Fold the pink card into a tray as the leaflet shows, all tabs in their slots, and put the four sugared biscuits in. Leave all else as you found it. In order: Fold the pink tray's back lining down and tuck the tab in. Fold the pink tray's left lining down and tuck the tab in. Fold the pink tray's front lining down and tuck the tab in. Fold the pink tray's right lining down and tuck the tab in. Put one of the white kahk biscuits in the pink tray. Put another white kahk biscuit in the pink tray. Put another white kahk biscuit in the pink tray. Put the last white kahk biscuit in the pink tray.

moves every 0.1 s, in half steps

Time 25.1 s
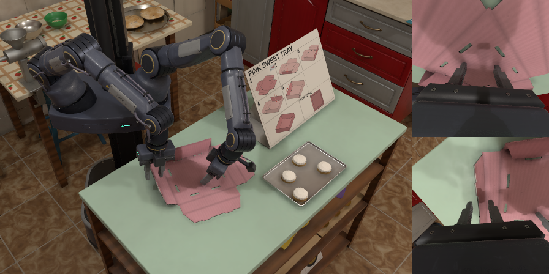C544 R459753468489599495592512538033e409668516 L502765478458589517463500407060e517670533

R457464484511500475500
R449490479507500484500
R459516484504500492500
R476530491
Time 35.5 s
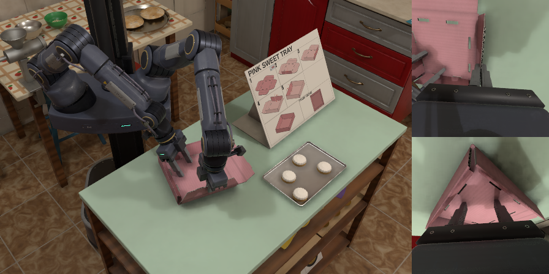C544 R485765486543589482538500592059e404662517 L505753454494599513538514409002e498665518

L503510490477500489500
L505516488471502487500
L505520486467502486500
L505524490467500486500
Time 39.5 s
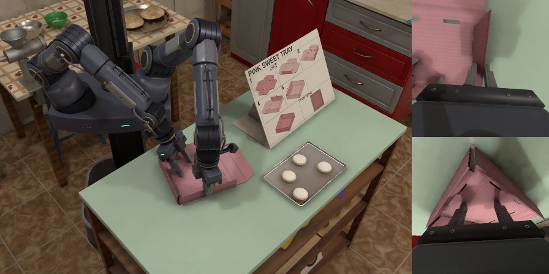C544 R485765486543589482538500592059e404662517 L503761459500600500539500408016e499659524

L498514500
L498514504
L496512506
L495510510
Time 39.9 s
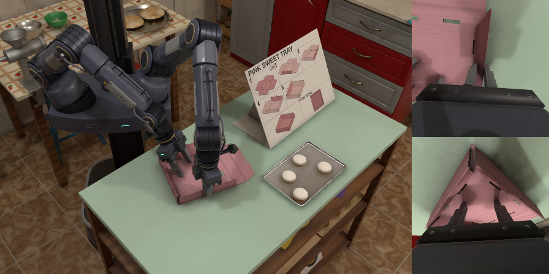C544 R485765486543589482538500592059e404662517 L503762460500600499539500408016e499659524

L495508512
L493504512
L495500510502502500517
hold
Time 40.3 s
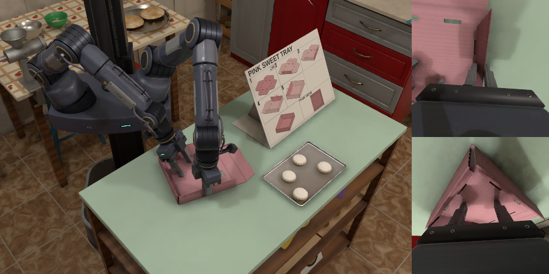C544 R485765486543589482538500592059e404662517 L502762460500600499538499408016e499658525

hold
hold
hold
hold
hold
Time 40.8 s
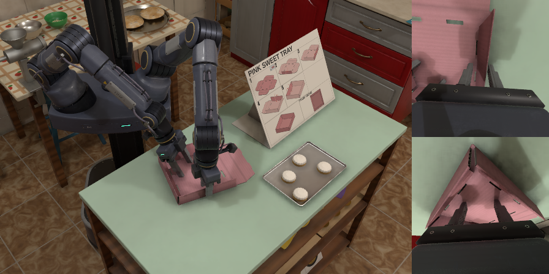C544 R485765486543589482538500592059e404662517 L502762461500600500538500407033e499658525

hold
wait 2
L500500498
hold
hold
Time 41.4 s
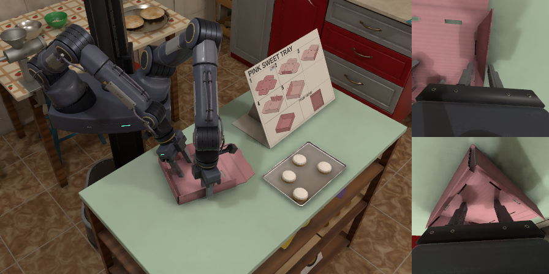C544 R485765486543589482538500592059e404662517 L502763461500600500538500407033e499659525

hold
L502472504500496500500
L512448503500490500500
L536442506498474502500
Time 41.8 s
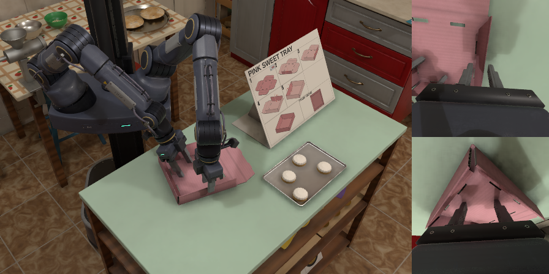C544 R485765486543589482538500592059e404662517 L504756461500600500543500410033e498656527

L565456511500458504500
L583474514500444504500
L589490516500436502500
L587498520500432504500
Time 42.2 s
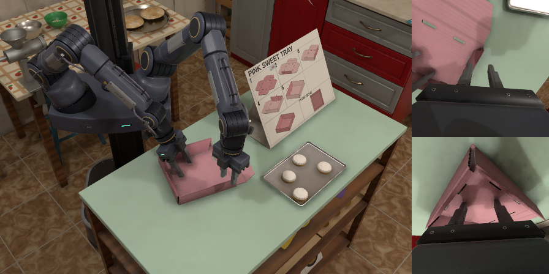C544 R485765486543589482538500592059e404662517 L522751464498600499576501435033e501656530

L577498526500432504500
L564498545500430504500
L547498562500430504500
L524498575500430504500
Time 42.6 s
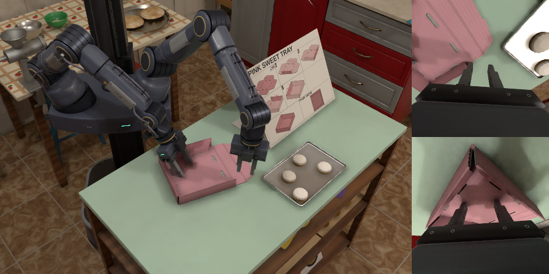C544 R485765486543589482538500592059e404662517 L533751472495600497596504474033e504655534

L508500584502430504500
L499500590502432506500
L497506592502434506500
L496524582502442506500
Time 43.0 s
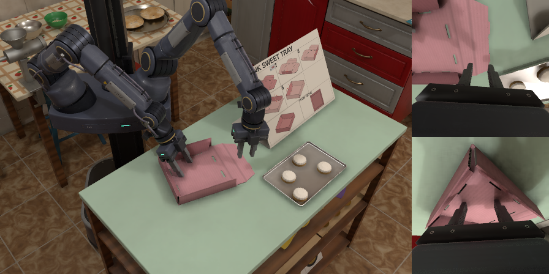C544 R485765486543589482538500592059e404662517 L535753492493600495595508529033e502648545

L495542566504454506500
L496550538502470504500
L497546516502484500500
L496528504500494500500
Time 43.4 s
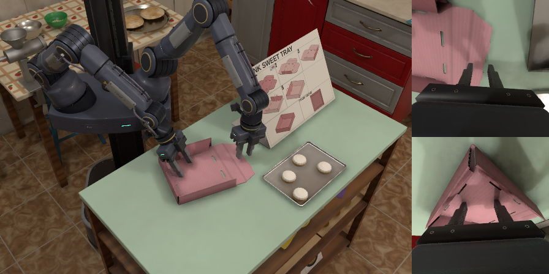C544 R485765486543589482538500592059e404662517 L534763499492600495587509548033e503649545

hold
hold
hold
L496510500
L494522500502498500500
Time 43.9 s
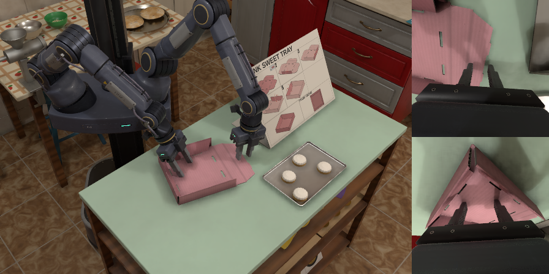C544 R485765486543589482538500592059e404662517 L534764499491600495587510547033e504650544

L492520500
L492510498
L486504497
L478504493
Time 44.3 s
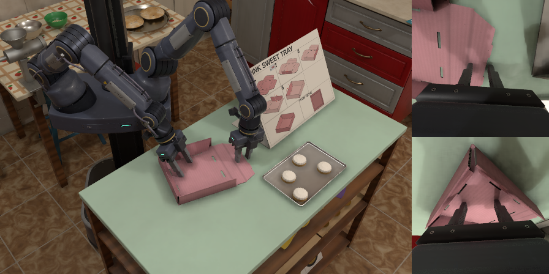C544 R485765486543589482538500592059e404662517 L533766499492600496587509549034e504650543

L480498493
L486494495500502504500
L488490497507500514500
L490490497515500525500
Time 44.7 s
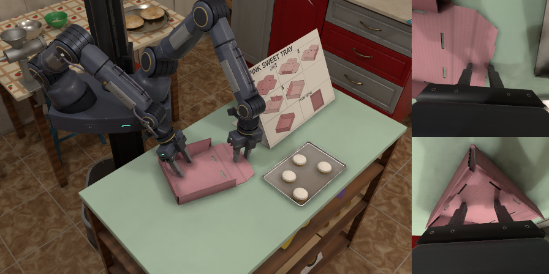C544 R485765486543589482538500592059e404662517 L532765498490599498587510549034e504651542

L490492497522498531500
L490494497521500529500
L488494499513510517500
L486494499504522508500
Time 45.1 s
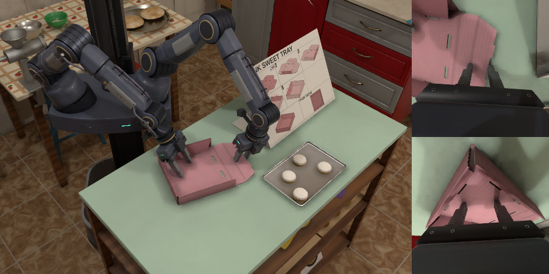C544 R484765485542589482538500592059e403662517 L532764498474596513586517548034e508657536

L486494499498528502500
L488494499494526500500
L496488504486514495500
L496480502475502489500
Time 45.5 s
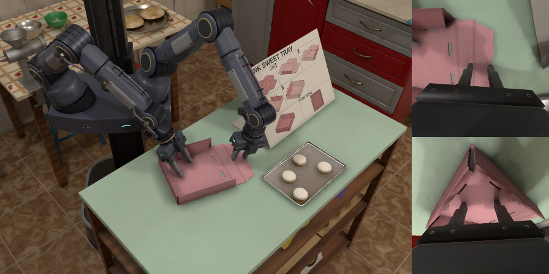C544 R484765485543589482538500592059e404662517 L530763498477596513593518533033e507655538

L490470499471494485500
L484462495475488485500
L479460489486488491500
L475462487494490496500
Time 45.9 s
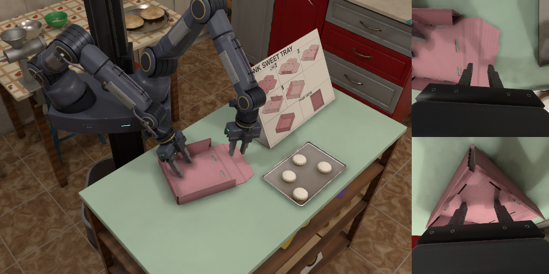C544 R484765485543589482538500592059e404662517 L527756497486599495592515536033e502646548

L473472489500494498500
L474482491502498498500
L478494493
L484504495
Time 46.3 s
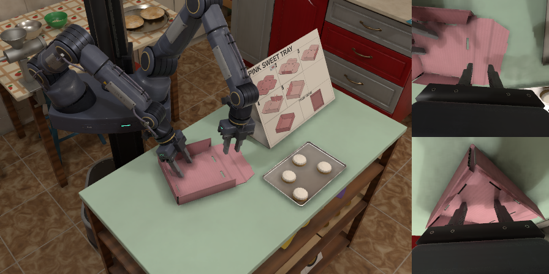C544 R484765485543589482538500592059e404662517 L522752495487599495591514539033e499644549

hold
hold
L498498500
L498498500500500500468
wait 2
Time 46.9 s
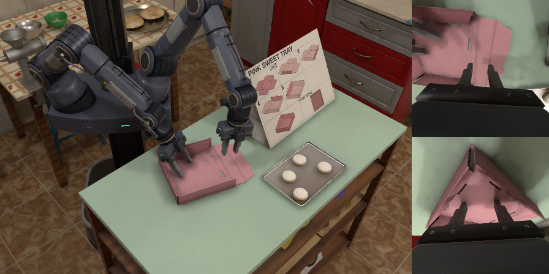C544 R484765485543589482538500592059e404662517 L521753494487599495591514539033e499644549

hold
hold
hold
hold
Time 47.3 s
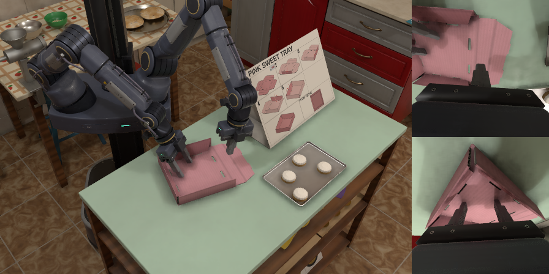C544 R484765485543589482538500592059e404662517 L521753494487599495591514539000e499644549

hold
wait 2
L521496511500496498532
L545498520502492496500
L559516527502488496500
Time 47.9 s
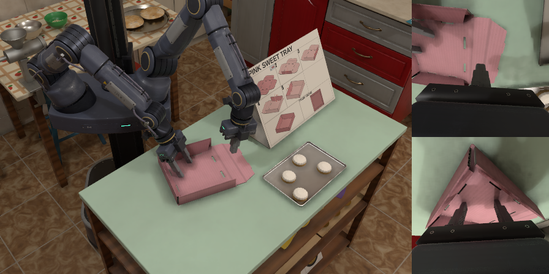C544 R484765485543589482538500592059e404662517 L526753496489599495590512541000e499645549

L555536525502486494500
L539548518502488496500
L514544507
L500526502500498498500
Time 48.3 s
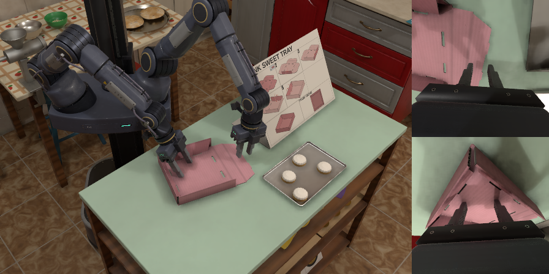C544 R484765485543589482538500592059e404662517 L534762499491599496587510548032e504649545

hold
L498498502
hold
hold
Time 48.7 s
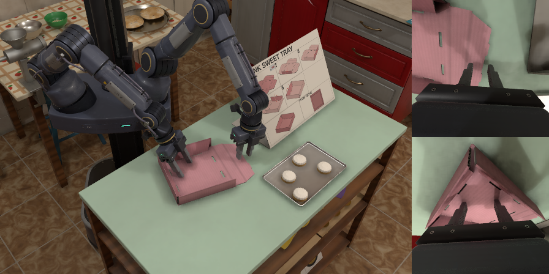C544 R484765485543589482538500592059e404662517 L534763499492600495587509548032e504649545

hold
L494514498
L490528497e513514489
L490524497
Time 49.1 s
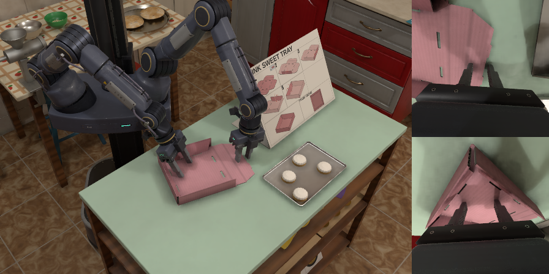C544 R484765485543589482538500592059e404662517 L533766499492600496587509548032e505650544

L490510497
L484508495
L476506491
L476500491
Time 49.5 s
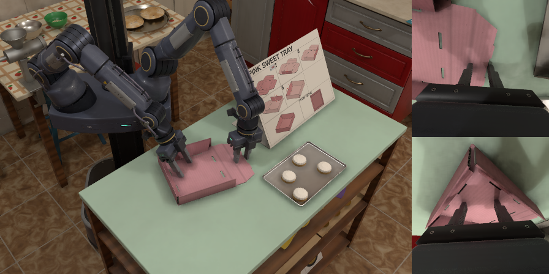C544 R484765485542589482538500592059e404662517 L532766498494600496587507548034e504650543

L482496495500502506500
L486492497507500518500
L488490497515498527500
L488492495520498531500
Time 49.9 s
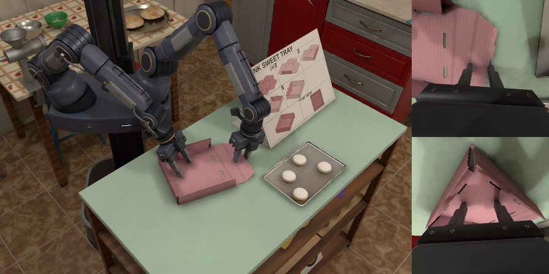C544 R484765485542589482538500592059e404662517 L532765498482598504586513549034e506652541

L488492495519500529500
L486494497513510519500
L484494499504522508500
L484494499498528502500
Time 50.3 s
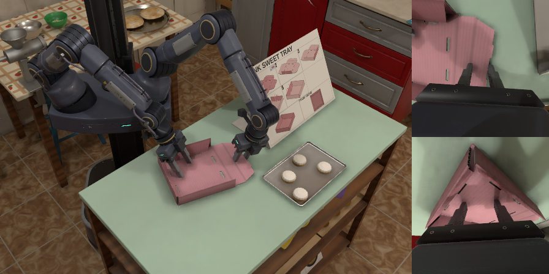C544 R484765485542589482538500592059e403662517 L531764498475596515589517542034e509658537

L486492499494526500500
L486488497484516497500
L484480495476504491500
L480470495471494489500
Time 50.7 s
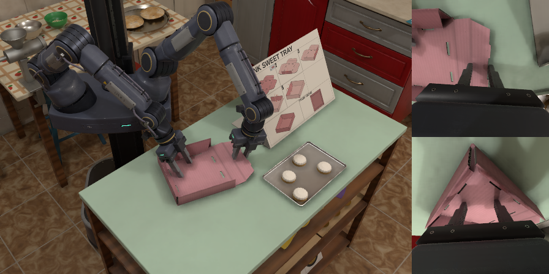C544 R484765485542589482538500592059e403662517 L531761498482598505593515532034e507653541

L476462491473488489500
L469460490484488495500
L463462488494490500500
L463472488500496502500
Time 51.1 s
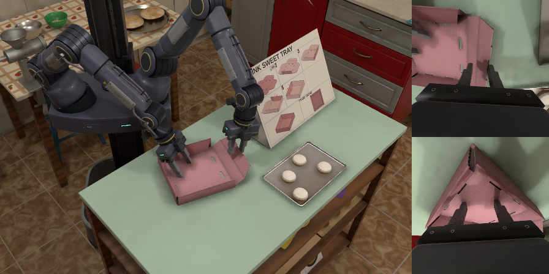C544 R484765485543589482538500592059e403662517 L526753496487599494591514538033e501645549

L467482488502500500500
L474496491
L480504493
L486506497
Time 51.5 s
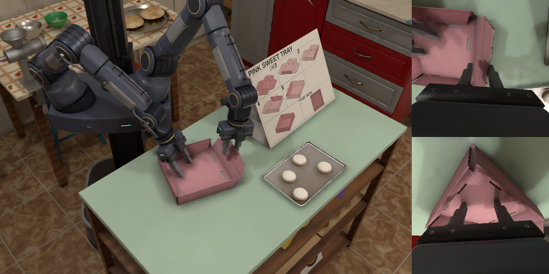C544 R484765485543589482538500592059e404662517 L522753494487599495591514538033e500644549

hold
hold
L496498500498500500468
hold
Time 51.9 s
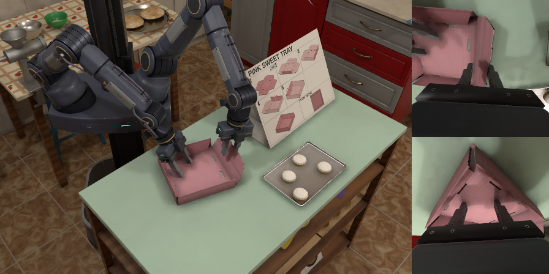C544 R484765485542589482538500592059e404662517 L521753494487599495591514538033e500644549

hold
hold
hold
hold
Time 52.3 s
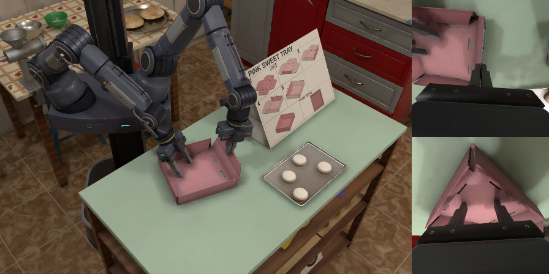C544 R484765485543589482538500592059e404662517 L521753494487599495591514538002e500644549

hold
hold
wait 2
L504504504505500488500
L510508505511500477500
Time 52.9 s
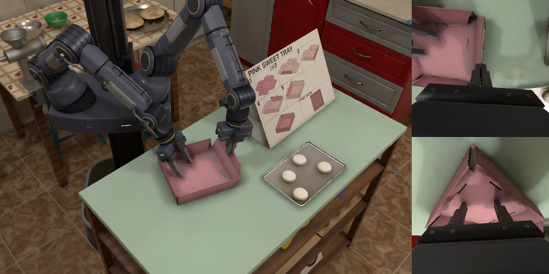C544 R484765485543589482538500592059e404662517 L522754494492600497592509538002e499644549

L512514507513500471500
L512520507514500469500
L510524507514500467500
L508526506514500467500
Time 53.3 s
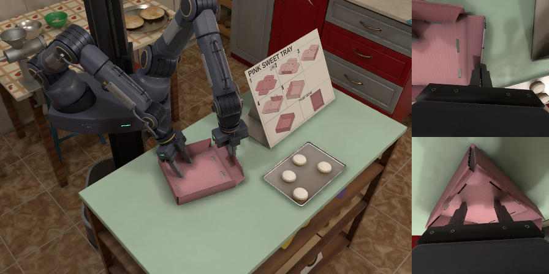C544 R484765485543589482538500592059e404662517 L524757495514599506591485538002e495644544

L504528504513500471500
L502526502513500475532
R498514504502500502500 L500518502507500486500
hold
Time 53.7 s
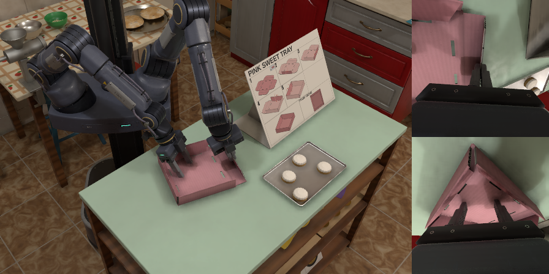C544 R485765485543589482538500592059e404662517 L525761495528595512588469537002e490645535

hold
hold
hold
hold
hold
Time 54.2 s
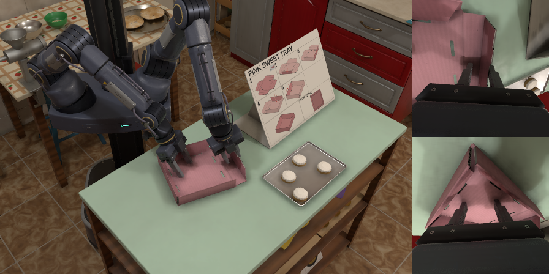C544 R485765485543589482538500592059e404662517 L525762495528595512588469537034e490646535

L498496502500500502500
L502480504495500514500
L508460506489500527500
L518444509486500533500
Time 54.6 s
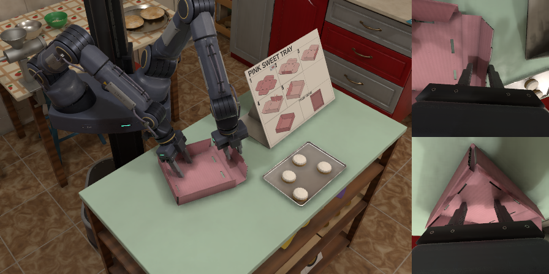C544 R485765485542589482538500592059e404662517 L526756496516598508591482538034e493644541

L527442513486500531500
L541462518487500525500
L547492522493500516500
L539518518
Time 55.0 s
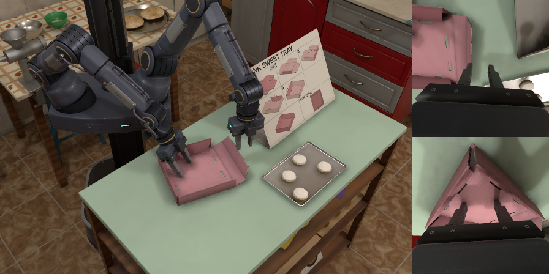C544 R485765485542589482538500592059e404662517 L535751500500600500592500539034e498643550

L519530511
L496524502
L478508493
L463492486
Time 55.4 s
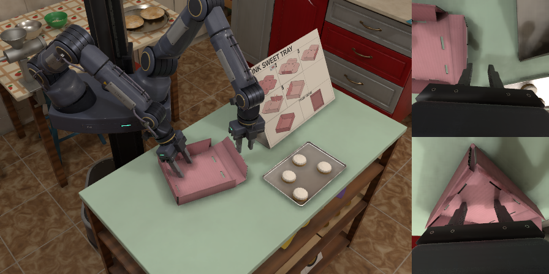C544 R485765485542589482538500592059e404662517 L535755500500600501592500539034e500645548

L453486480
L447488479
L443496477
L443508479
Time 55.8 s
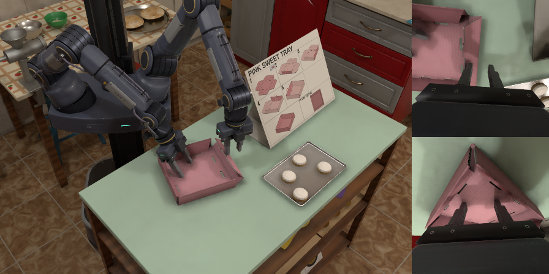C544 R485765485543589482538500592059e404662517 L523753495500600501592500539034e496643548

L449520481
L459530484
L471534489
L488532497
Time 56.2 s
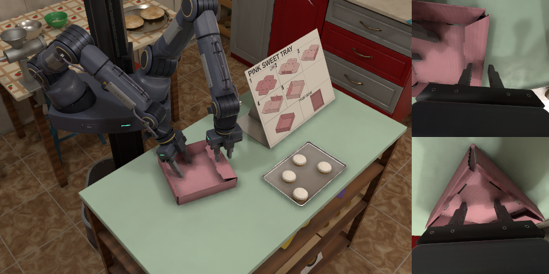C544 R485765485543589482538500592059e404662517 L516759492500600500592500539034e495644544

L498526502
L502516504
hold
hold
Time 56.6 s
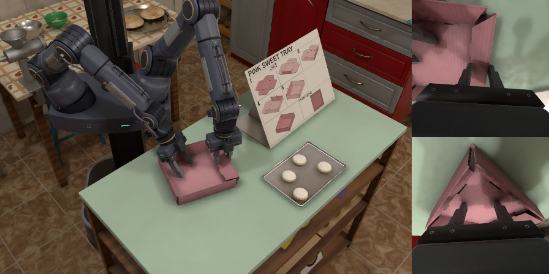C544 R485765485543589482538500592059e404662517 L516761492500600500592500539034e496646542

L500502504500500500480
hold
hold
hold
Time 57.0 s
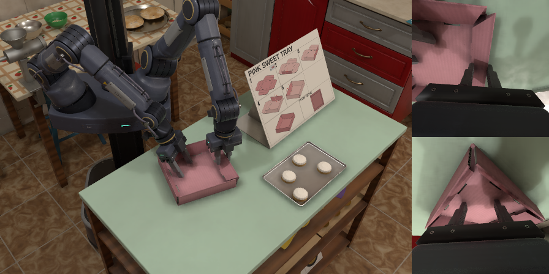C544 R485765485543589482538500592059e404662517 L516761492500600500592500539027e496646542

hold
hold
hold
L500506502
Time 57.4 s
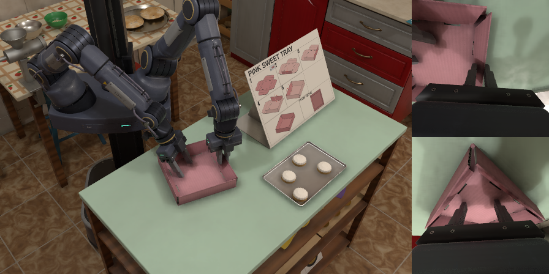C544 R485765485543589482538500592059e404662517 L516761492500600500592500539016e496646542

L500510502
L498510500
L494510500
L492508498
